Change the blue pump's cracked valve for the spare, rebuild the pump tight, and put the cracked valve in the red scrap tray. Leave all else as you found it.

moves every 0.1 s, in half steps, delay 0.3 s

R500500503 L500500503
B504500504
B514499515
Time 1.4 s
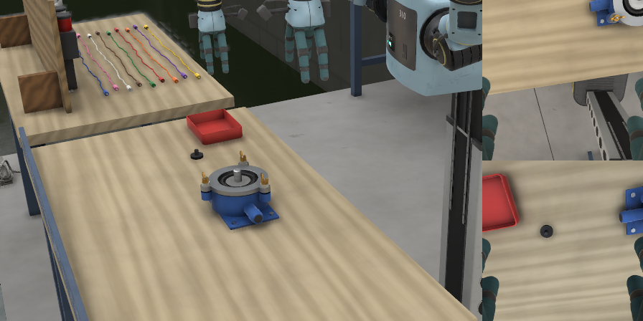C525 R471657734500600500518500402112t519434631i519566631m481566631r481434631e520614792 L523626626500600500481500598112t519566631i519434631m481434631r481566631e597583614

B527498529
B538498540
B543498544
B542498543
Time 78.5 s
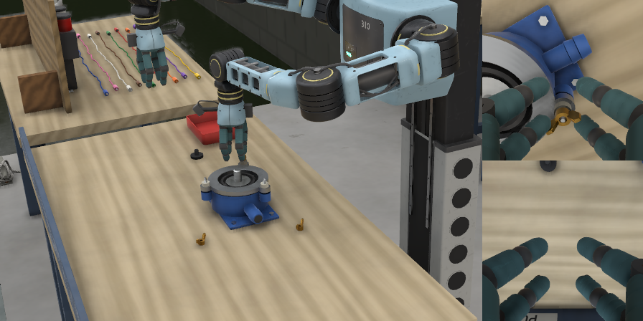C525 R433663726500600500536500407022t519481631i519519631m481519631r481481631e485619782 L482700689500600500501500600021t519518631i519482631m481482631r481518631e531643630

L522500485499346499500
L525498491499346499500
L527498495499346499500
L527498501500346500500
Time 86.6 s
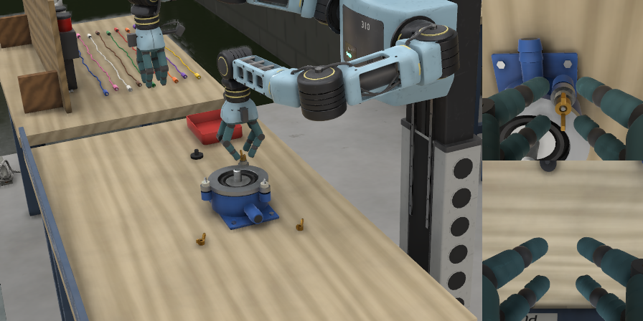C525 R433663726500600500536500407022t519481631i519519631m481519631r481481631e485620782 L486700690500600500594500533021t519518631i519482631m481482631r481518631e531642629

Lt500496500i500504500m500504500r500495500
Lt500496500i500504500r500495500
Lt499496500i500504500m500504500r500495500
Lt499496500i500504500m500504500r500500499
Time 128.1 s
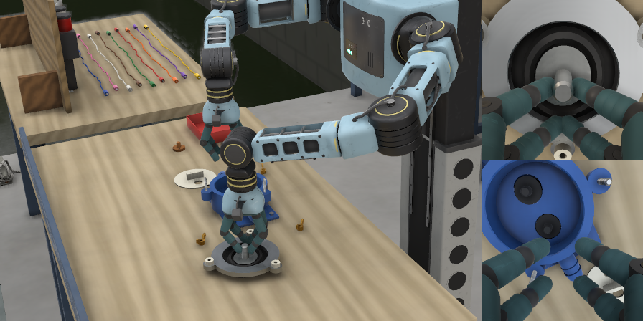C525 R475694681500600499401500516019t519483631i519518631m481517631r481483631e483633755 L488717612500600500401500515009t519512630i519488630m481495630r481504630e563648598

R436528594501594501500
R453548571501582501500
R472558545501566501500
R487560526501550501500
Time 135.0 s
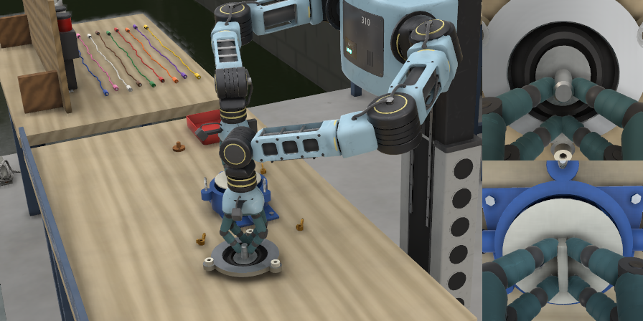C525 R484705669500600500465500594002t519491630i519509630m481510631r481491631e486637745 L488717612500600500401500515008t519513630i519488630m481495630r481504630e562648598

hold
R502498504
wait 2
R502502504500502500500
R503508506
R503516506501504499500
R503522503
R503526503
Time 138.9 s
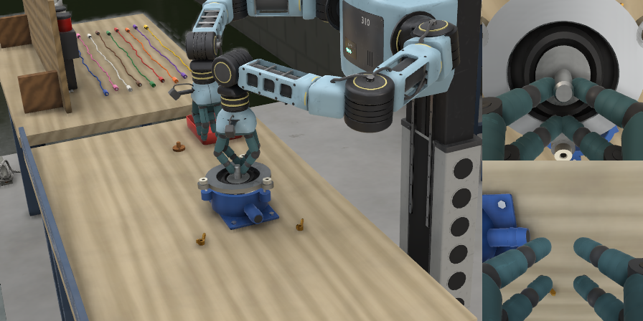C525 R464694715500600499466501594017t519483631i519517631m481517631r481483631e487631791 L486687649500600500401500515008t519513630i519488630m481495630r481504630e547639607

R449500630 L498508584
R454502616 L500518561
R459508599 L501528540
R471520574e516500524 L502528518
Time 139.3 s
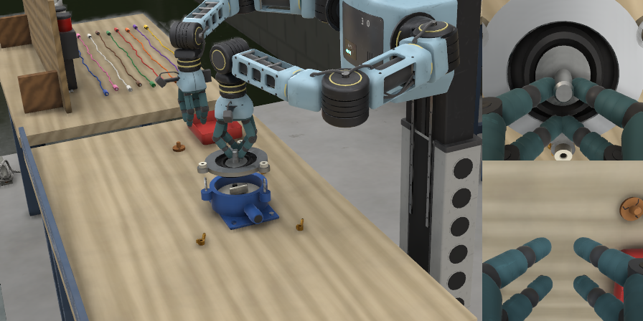C525 R453694739500600499466501594017t519483631i519517631m481517631r481483631e494632806 L484687668500600499401500515008t519513630i519488630m481495630r481504630e539640616

R480530550 L503524506
R491532527 L503514500500500500500
R498528511
R503518503
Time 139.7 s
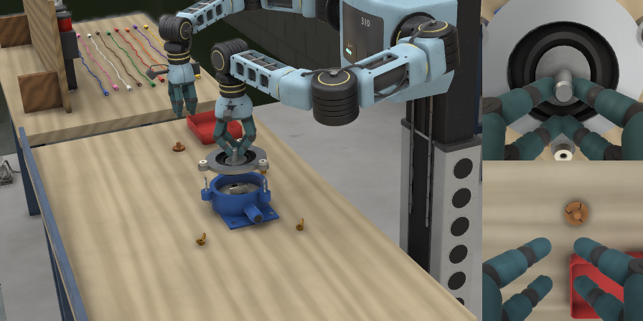C525 R447696755500600499467501594017t519483631i519517631m481517631r481483631e498632811 L484691674500600500401500515008t519513630i519488630m481495630r481504630e537641619

hold
hold
hold
hold
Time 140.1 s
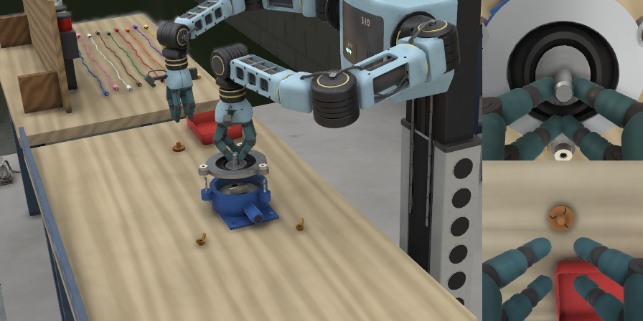C525 R445701758500600500466500594017t519483631i519517631m481517631r481483631e499633812 L484694675500600500401500515008t519513630i519488630m481495630r481504630e537642619

R501498499
hold
L504498496
Li500534476
hold
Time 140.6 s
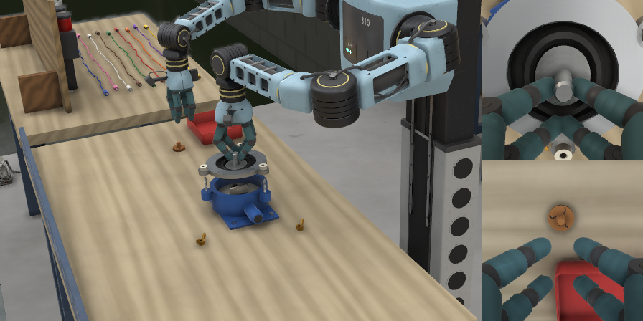C525 R445702758500600500466500594017t519483631i519517631m481517631r481483631e499633812 L484693675500600500401500515008t519513630i519488630m481495630r481504630e537642619

L506496497
hold
hold
hold
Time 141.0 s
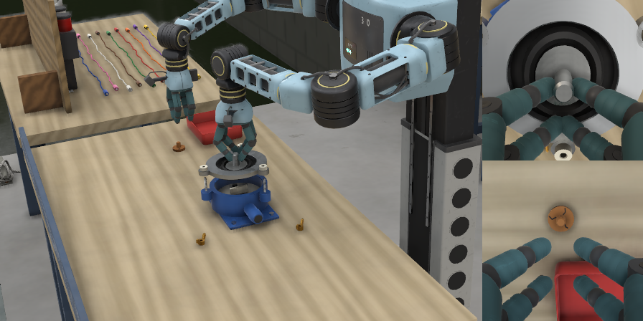C525 R445702758500600500466500594017t519483631i519517631m481517631r481483631e499633812 L484694674500600500401500515008t519513630i519488630m481495630r481504630e537642619

L503502500500502500500
L504506498500504500500
L504510498
L504512498
L504514498
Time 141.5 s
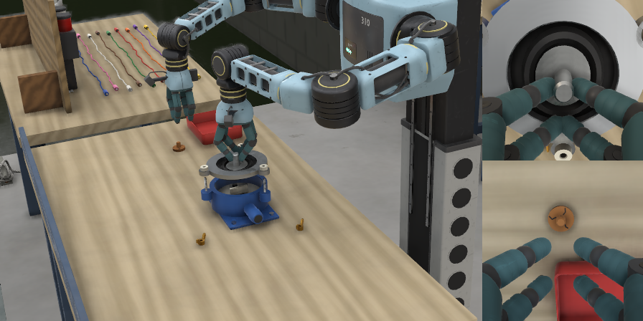C525 R445702758500600500466500594017t519483631i519517631m481517631r481483631e499633812 L484694674500600500401500516008t519513630i519488630m481495630r481504630e537643619

L503514500
hold
L503502500
hold
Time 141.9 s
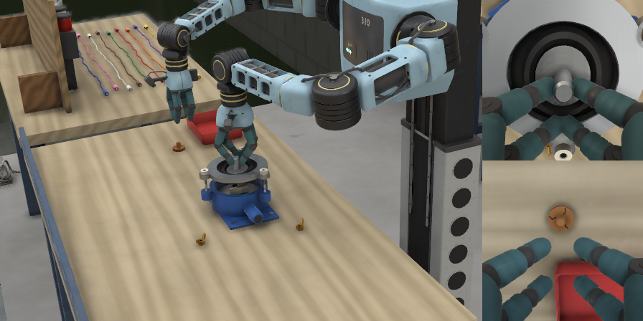C525 R445702758500600500466500594017t519483631i519517631m481517631r481483631e499633812 L484697674500600500401500517008t519513630i519488630m481495630r481504630e538644619

hold
L503504497501502501500
L503510497
L504516498
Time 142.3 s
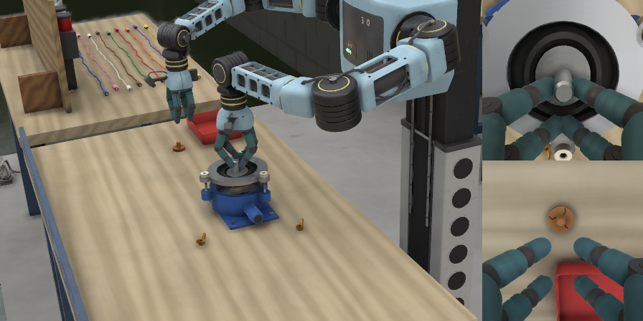C525 R445702758500600500466500594017t519483631i519517631m481517631r481483631e499633812 L484698674500600500401500517008t519513630i519488630m481495630r481504630e538644619

L503518500499500501500
L503518500
L503518500
L504514498
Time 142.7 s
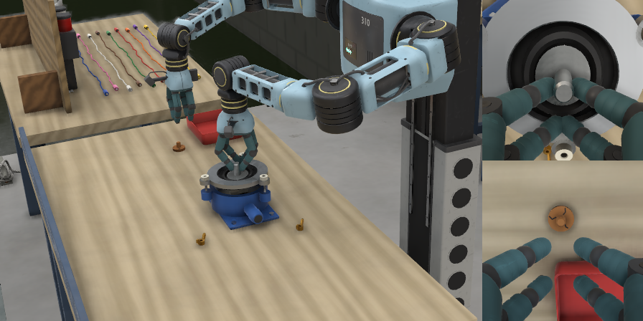C525 R445702758500600500466500594017t519483631i519517631m481517631r481483631e499633812 L484701674500600501402500518008t519513630i519488630m481495630r481504630e538645619

L504510498
hold
hold
hold
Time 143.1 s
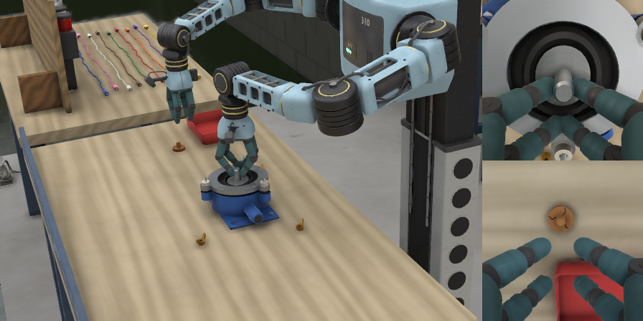C525 R445702758500600500466500594017t519483631i519517631m481517631r481483631e499633812 L484704674500600500402500518008t519513630i519488630m481495630r481504630e538647619

L501500499t500489496i500519490m500518490r500482490
Lt500501500i500500501m500501500r500501500
Lt500502500i500498500m500498500r500502500
L503498500501500499500t500504500i500497500m500496500r500504500
Lt500509500i500492500m500487500r500513500
L503496500t500510500i500490500m500487500r500513500
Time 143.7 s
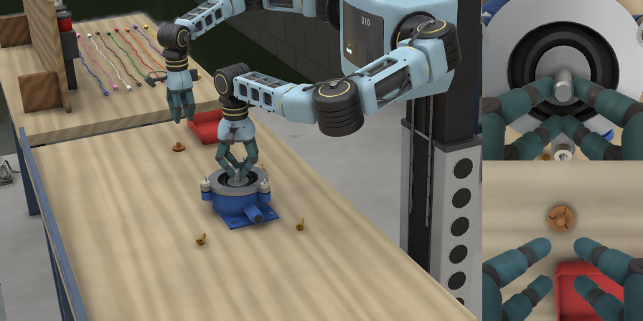C525 R445702758500600500466500594017t519483631i519517631m481517631r481483631e499633812 L484704674499600500402499518012t519514630i519486631m481494631r481506631e538647619

L504486498t500504500i500493500r500511500
L504472501i500499500m500494500
L507454510500498500500i500501500
L514446526500494500500
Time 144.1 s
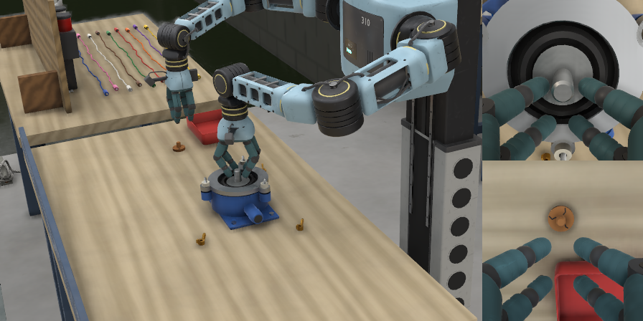C525 R445702758500600500466500594017t519483631i519517631m481517631r481483631e499633812 L484704674500600501402500518026t519522630i519480631m481484631r481516631e538647619

L526456560500488500500t500499501
L537472592500480500500
L548486619500478500500
L551498627500474500500
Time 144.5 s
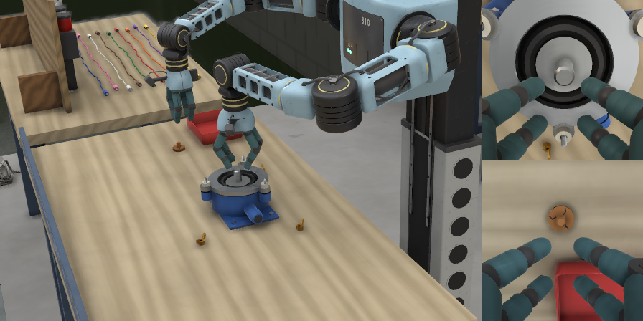C525 R445702758500600500466500594017t519483631i519517631m481517631r481483631e499633812 L486697677500600500401500516028t519522630i519478631m481479631r481521631e537644620

L550516622500476500500
L544534608500476500500
L535554580500480500500
L523568552503482500500
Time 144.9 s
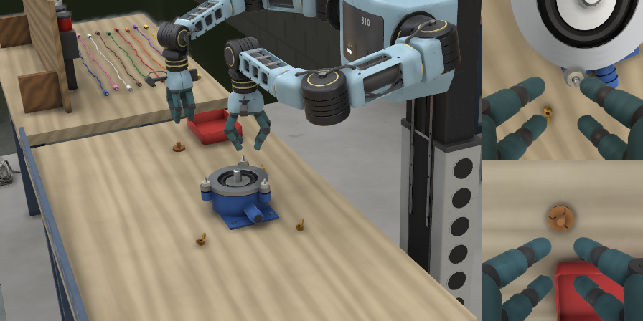C525 R445702758500600500466500594017t519483631i519517631m481517631r481483631e499633812 L493695696500600500400500503027t519521631i519478631m481478631r481521631e531645632

L514570526503486500500
L509564511503490500500
L506548503
L504534498
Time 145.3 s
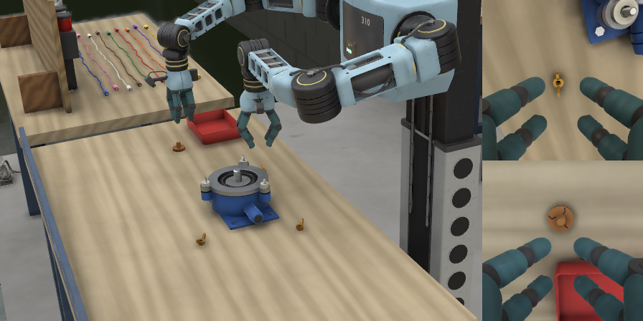C525 R445702758500600500466500594017t519483631i519517631m481517631r481483631e498633812 L498704710500600500400500491027t519521631i519478631m481478631r481521631e529650640

L501518499
hold
hold
hold
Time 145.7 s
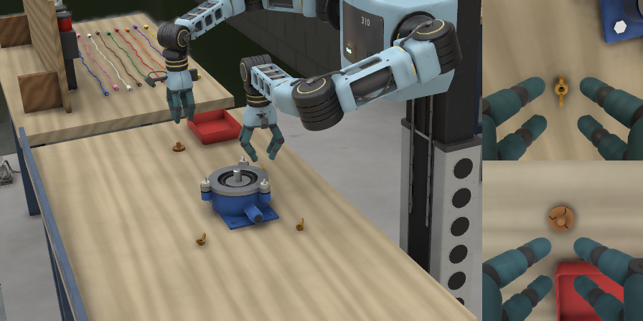C525 R445702758500600500466500594017t519483631i519517631m481517631r481483631e498633812 L498712710500600500401500487027t519521631i519478631m481478631r481521631e530653641

L504510498499500501500
L504522498
L504536498
L504540498
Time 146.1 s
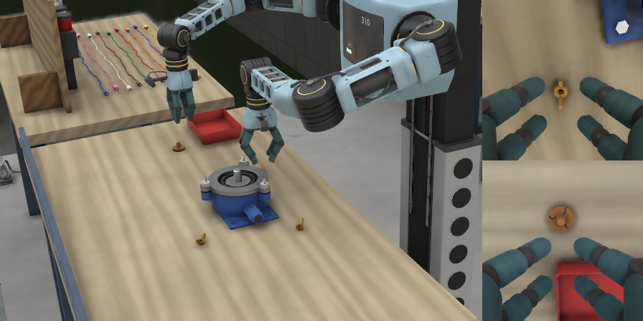C525 R445702758500600500466500594017t519483631i519517631m481517631r481483631e498633812 L498713710500600500401500487027t519521631i519478631m481478631r481521631e530653641

L504536498500500500500
L504528498
hold
L503506500
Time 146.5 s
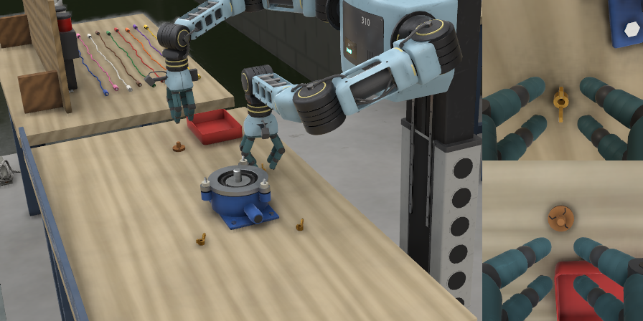C525 R445702758500600500466500594017t519483631i519517631m481517631r481483631e498633812 L498720710500600500401500487027t519521631i519478631m481478631r481521631e531656641

hold
hold
hold
Lt500494500i500504500m500504500r500495500
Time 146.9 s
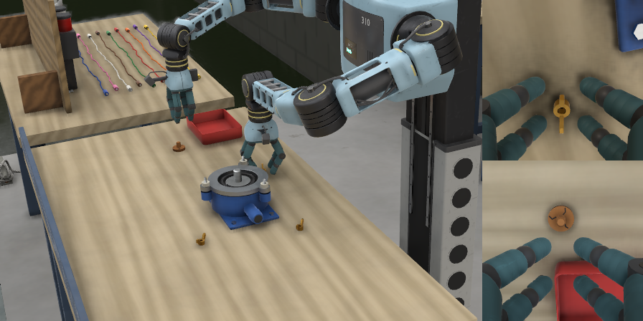C525 R445702758500600500466500594017t519483631i519517631m481517631r481483631e498633812 L498722710500600500401500487027t519521631i519478631m481478631r481521631e531657642

hold
Lt500494500i500504500m500504500r500495500
Lt500494500i500504500m500504500r500495500
Lt500494500i500504500m500504500r500495500
Lt500494499i500504500m500504500r500495500
Lt500494499i500504500m500504500r500495500
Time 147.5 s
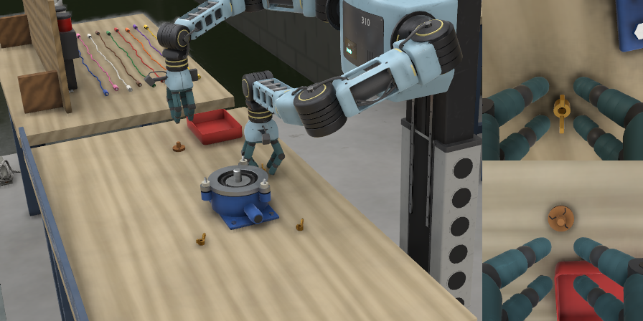C525 R445702758500600500466500594017t519483631i519517631m481517631r481483631e498633812 L498722710500600500401500487018t519516631i519482631m481482631r481517631e531657642

Lt500495500i500504500m500504500r500495500
Lt500496500i500504500m500504500r500495500
Li500504500m500504500r500495500
Li500504500m500504500r500495500
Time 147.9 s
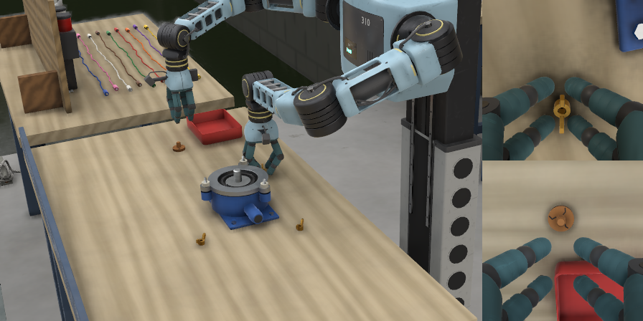C525 R445702758500600500466500594017t519483631i519517631m481517631r481483631e498633812 L498722710500600500401500487005t519507631i519487631m481487631r481511631e531657642

Li500504500m500499500r500499500
L501492499i500505500m500499500r500500499
L501480499t500499500i500505500r500500499
L501460499500494500500t500497499i500505498m500507498r500493498
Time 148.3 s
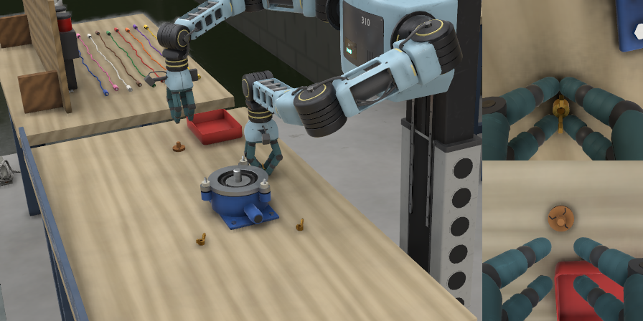C525 R445702758500600500466500594017t519483631i519517631m481517631r481483631e498633812 L498722710500600500401500487000t519505631i519490631m481489631r481507632e531657642

L503440497500486500500t500496498i500504497
L498420493500476500500i500504497r500493498
L497402486500470500500
L486392468500462500500
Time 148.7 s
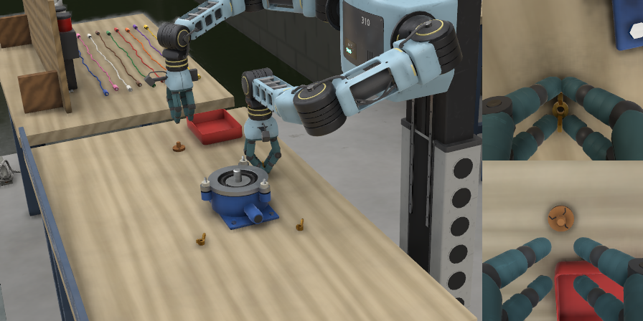C525 R445702758500600500466500594017t519483631i519517631m481517631r481483631e498633812 L498718710500600500401500486000t519505631i519492632m481489631r481506631e531655641

L477394443500458500500
L466418419500456500500
L460450405500460500500
L460482408499464499500
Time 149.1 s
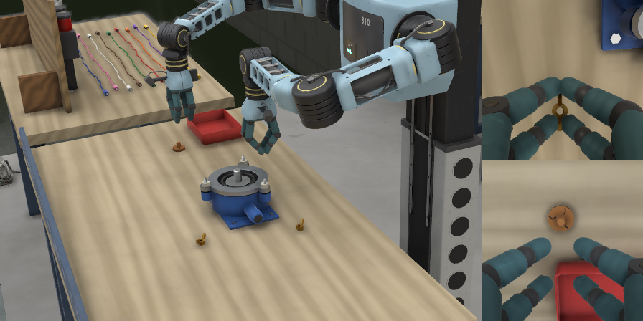C525 R445702758500600500466500594017t519483631i519517631m481517631r481483631e498633812 L497704708500600500404500471000t519504631i519492631m481489631r481506631e530650639

L466502422499472499500
L477514446500480500500t500498499i500504498
L489522471
L498520487
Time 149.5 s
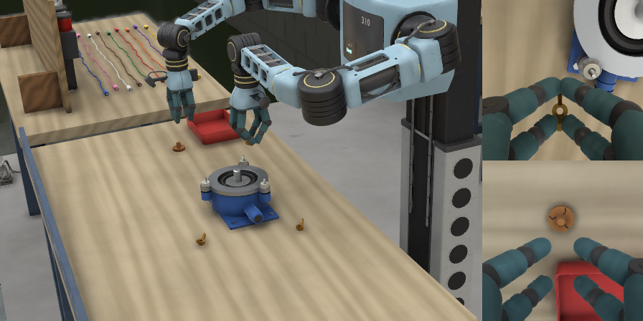C525 R445702758500600500466500594017t519483631i519517631m481517631r481483631e499633812 L490693692500600500415500447000t519504631i519492631m481489631r481506631e533645628

L501514496
hold
hold
hold
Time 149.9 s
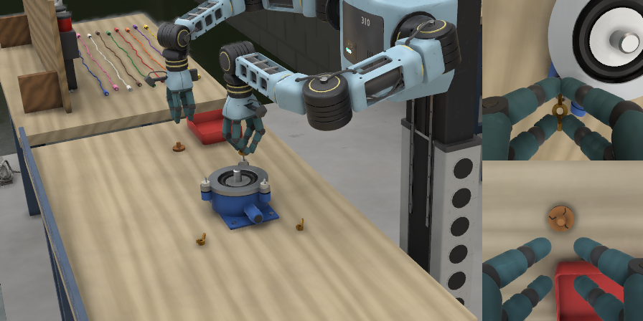C525 R445702758500600500466500594017t519483631i519517631m481517631r481483631e499633812 L488696687500600500419500442000t519505631i519492631m481489631r481506631e534647626

L503506494499500499500
L503508494
L503512494t500498499
L503516494
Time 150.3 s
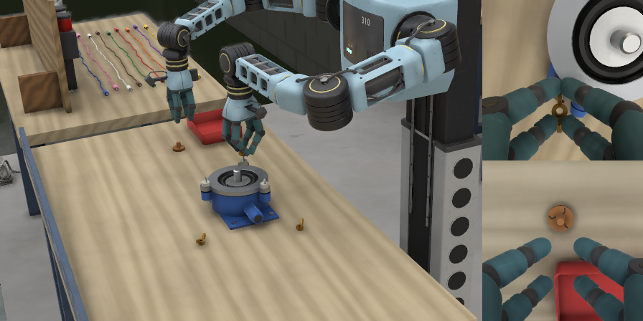C525 R445702758500600500466500594017t519483631i519517631m481517631r481483631e499633812 L488697688500600500419500442000t519505631i519492631m481489631r481505631e534647626

L504522493
R503498497 L504524493499506499500
L500516494500546500500
L498512493499590501500i500503499m500506498
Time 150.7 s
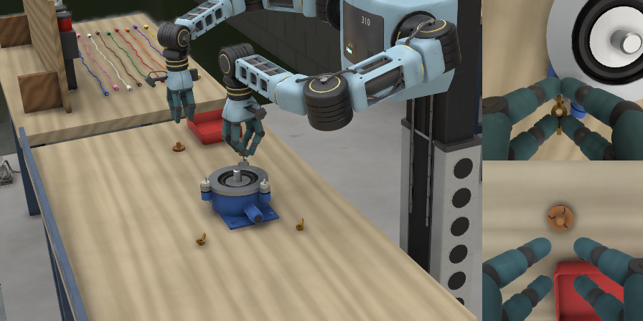C525 R445702758500600500467500594017t519483631i519517631m481517631r481483631e498633812 L487697688500600500419500442000t519505631i519492631m481489631r481505631e534647626

L496508493499624501500
L496508493497638500500
L494506495497642500500
L494506495497644500500
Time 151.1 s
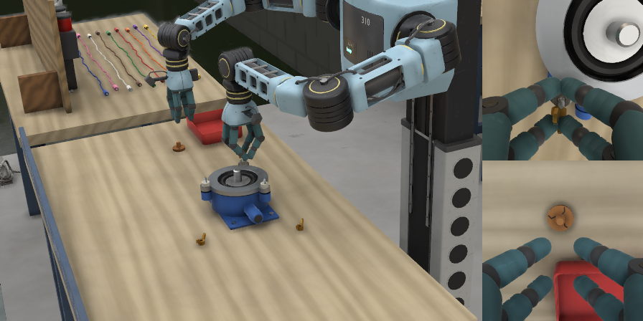C525 R445702758500600500467500594017t519483631i519517631m481517631r481483631e498633812 L487700688500600501408500460000t519505631i519492631m481489631r481504630e534647626

L494504497499642501500
L493504499499642501500
L494504500499642501500
L496504502499644501500
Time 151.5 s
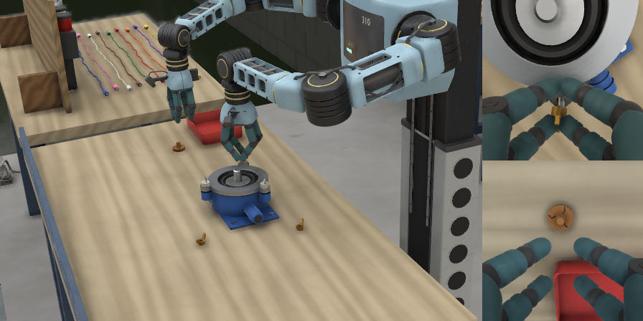C525 R445701758500600500466500594017t519483631i519517631m481517631r481483631e498633812 L486700688500600500412500548000t519505631i519491631m481490631r481504630e533644627

L497504503501644501500
L499502504501644501500
L500502506501644501500
L502502504500644503500
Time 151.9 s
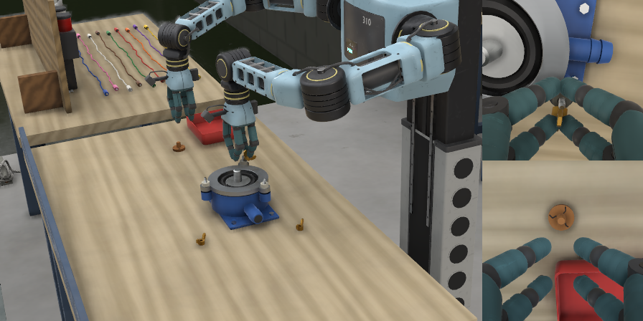C525 R446701758500600500466500594017t519483631i519517631m481517631r481483631e498633811 L486700689500600500476500597000t519505631i519491631m481490631r481504631e532642628

L503502506500644503500
L506502505500642503500
L507502504501642501500
L510500504500644500500
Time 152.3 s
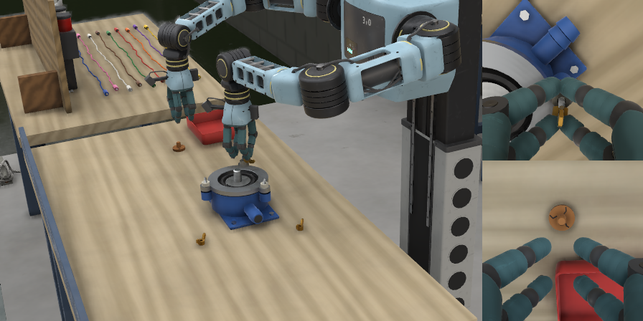C525 R445701758500600500466500594017t519483631i519517631m481517631r481483631e498633812 L486700690500600500555500583000t519505631i519491631m481490631r481505631e532641628

L509500503500644500500
L510500501500644500500
L510500501501644501500
L510500498500636500500
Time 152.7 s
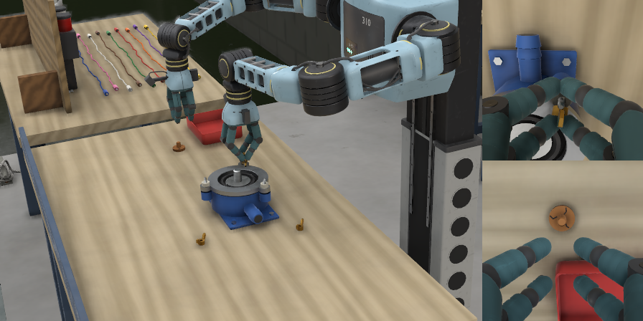C525 R445701758500600500466500594017t519483631i519517631m481517631r481483631e498633812 L487701690500600500599500516000t519505631i519491631m481490631r481505631e532639628

L508500500501598499500
L506500503501554499500
hold
Li500503498
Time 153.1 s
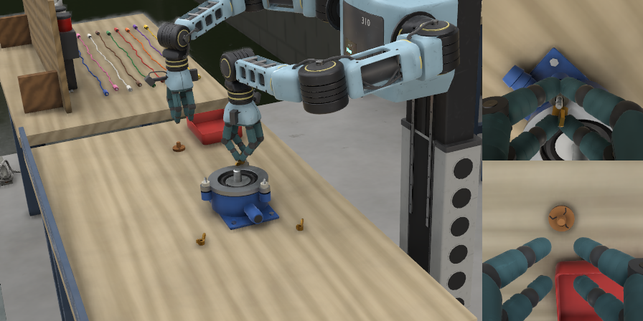C525 R445701758500600500466500594017t519483631i519517631m481517631r481483631e499633812 L488701689500600500585500447000t519505631i519491631m481491631r481505631e532638627

hold
hold
L507500504t500500499i500503499m500504498r500496498
Lt500505500i500499500m500500499r500502499
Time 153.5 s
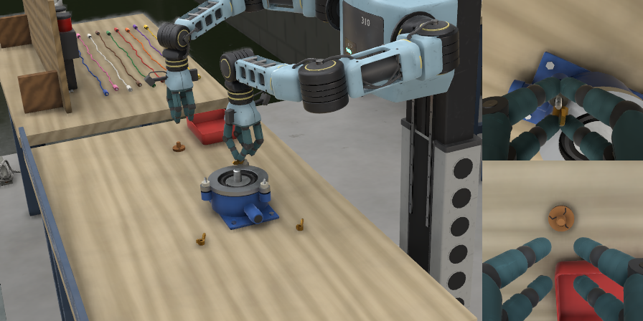C525 R445701758500600500466500594017t519483631i519517631m481517631r481483631e499633812 L488700689500600500570500429000t519505630i519491630m481491631r481505631e532638627

L510498504t500510501i500494501m500496500r500507500
Lt500510501i500493501m500495500r500509500
Lm500494501r500509501
Lt500502500m500495501r500505500
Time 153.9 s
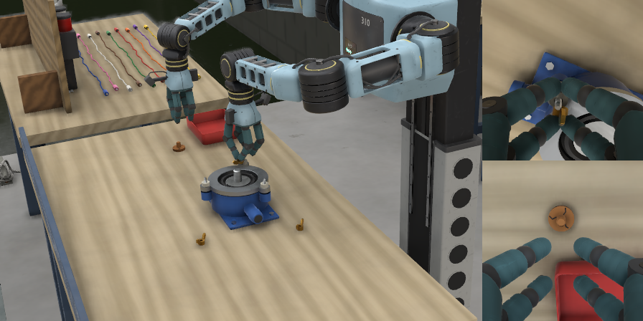C525 R445702758500600500466500594017t519483631i519517631m481517631r481483631e499633812 L489700689500600500570500429003t519509631i519490630m481491630r481507630e532638627

Li500499500m500498500r500502500
hold
Lt500499500i500501500
hold
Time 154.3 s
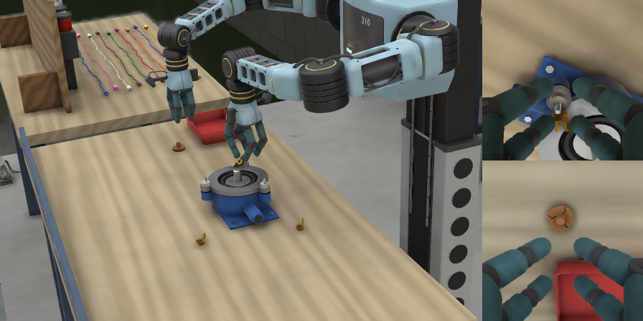C525 R445702758500600500467500594017t519483631i519517631m481517631r481483631e499633812 L489700690501600500570500429015t519515631i519485631m481485631r481515631e532638626

Lt500495500i500505500m500505500r500495500
Lt500495500i500505500
Lt500495500i500505500
Lt500495500i500505500m500505500r500495500
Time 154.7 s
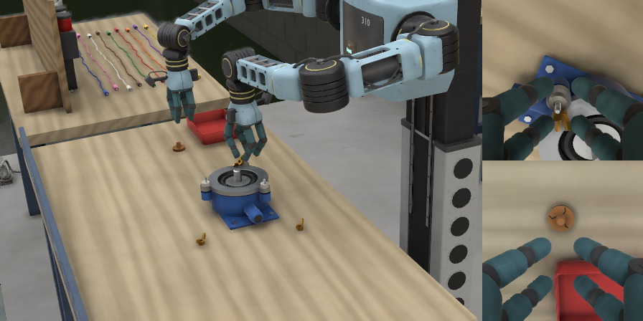C525 R445702758500600500466500594017t519483631i519517631m481517631r481483631e499633812 L489700690501600500570500429012t519514631i519486631m481486631r481514631e532638626

Lt500495500i500505500m500505500r500495500
Lt500495500i500505500m500505500r500495500
Lt500499499i500502499m500502499r500498499
L504500498499500501500t500492495i500513493m500513493r500487493
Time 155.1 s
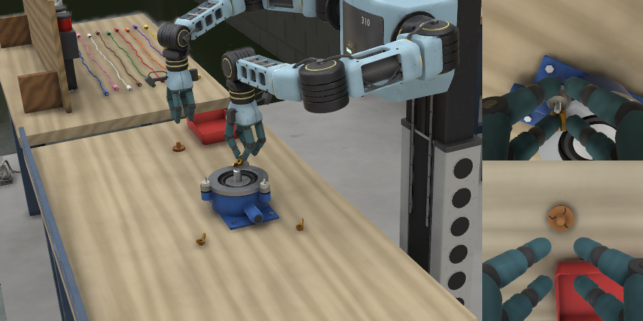C525 R445702758500600500466500594017t519483631i519517631m481517631r481483631e499633812 L489700690501600500570500429000t519508631i519491631m481490631r481510631e532638626

L503494497t500497498i500505497m500506497r500495497
L501484499t500498499m500505498
L501472499
L501462499
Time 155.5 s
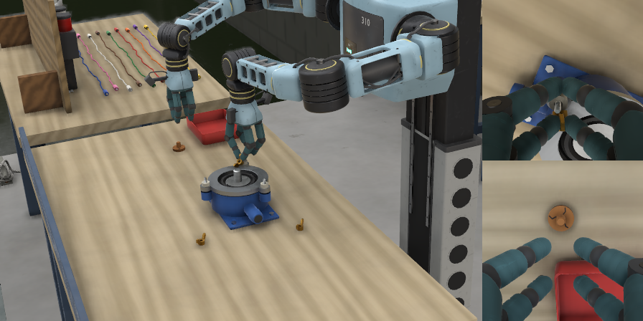C525 R445702758500600500466500594017t519483631i519517631m481517631r481483631e499633812 L489700689500600500570500429000t519505630i519494631m481492631r481508631e532638626

L501460499
L503466497t500498499i500504498
L501476499
hold
